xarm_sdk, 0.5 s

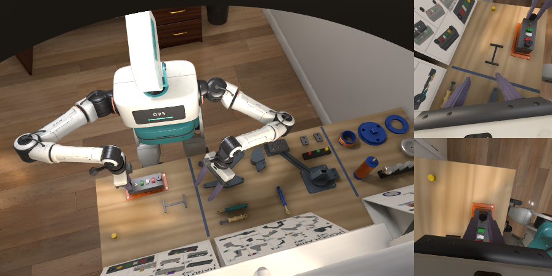R 335 -173 831, 0 0 -100, -100 -8 0, 24. L 416 141 851, 25 -43 -87, -86 -51 0, 75. Base. Camera 877 108 2062, -50 5 -86, 13 99 -2
right.set_servo_cartesian([335.1, -172.6, 831.3, -179.9, 0.1, -85.3])
right.set_gripper_position(159)
left.set_servo_cartesian([415.8, 141.3, 851.1, 179.9, -29.9, -59.2])
left.set_gripper_position(498)
base.move(0.0, 0.0, 0.0)

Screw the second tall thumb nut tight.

right.set_servo_cartesian([335.2, -172.5, 831.4, -179.9, 0.0, -85.5])
right.set_gripper_position(259)
base.move(-0.1, 0.0, 0.0)
